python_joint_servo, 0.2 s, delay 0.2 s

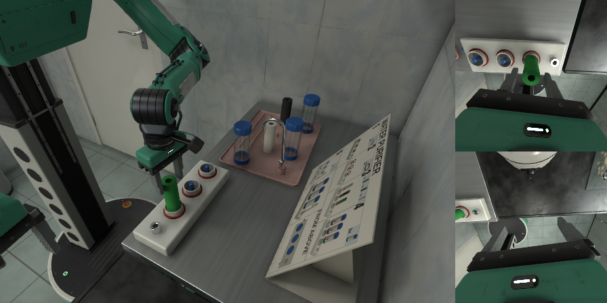R joints 32 73 -42 115 -106 88 -145, 466 -434 1065, 0 0 -100, 0 -100 0, 110. L joints 47 3 -73 87 46 -98 60, 483 -99 952, 0 0 -100, -25 -97 0, 56. Torso joints 833. Base. Camera 798 -483 1429, -30 72 -63, 93 38 -1
right.servo_j([0.553, 1.281, -0.726, 2.009, -1.858, 1.539, -2.525])
right.gripper.move(0.110)
left.servo_j([0.818, 0.056, -1.280, 1.526, 0.798, -1.713, 1.047])
left.gripper.move(0.056)
torso.move(0.833)
base.move(0.000, 0.000, 0.000)

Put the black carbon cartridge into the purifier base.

right.servo_j([0.554, 1.281, -0.726, 2.010, -1.859, 1.540, -2.524])
left.servo_j([0.847, 0.197, -1.196, 1.665, 0.874, -1.786, 1.001])
left.gripper.move(0.060)
